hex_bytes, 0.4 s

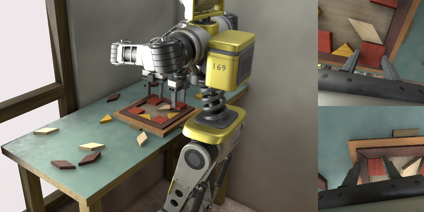R -14 732 1594, 0 100 -1, 88 0 -47, 54. L 94 720 1481, 0 100 0, 62 0 79, 54. Base. Camera 782, 0 45 89, 100 -1 0

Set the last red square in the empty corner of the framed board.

80080080080080080081980780683A80080080098B800800800
